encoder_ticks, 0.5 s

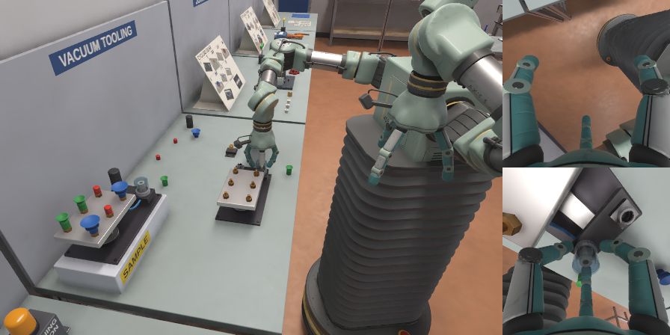R joints 97 25 -107 101 -113 90 -36, 486 -89 64, 0 0 -100, -10 -99 0, 47, tips 0 -31 146, 28 16 146, -27 16 146. L joints 134 69 -85 127 -110 152 -85, 268 327 345, 0 0 -100, 0 -100 0, 142, tips 0 82 147, 71 -41 147, -71 -41 147. Torso joints 372. Base. Camera 611 817 700, -8 -81 -57, -100 10 1
3154,2328,832,3198,765,3068,1643,47,0,-31,146,28,16,146,-27,16,146,3572,2828,1080,3491,796,3776,1086,142,0,82,147,71,-41,147,-71,-41,147,372,0,0,2048

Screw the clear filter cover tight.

3190,2316,779,3198,814,3012,1108,47,0,-31,146,28,17,146,-26,16,146,3572,2828,1080,3491,796,3776,1086,142,0,82,147,71,-41,147,-71,-41,147,372,0,0,2048
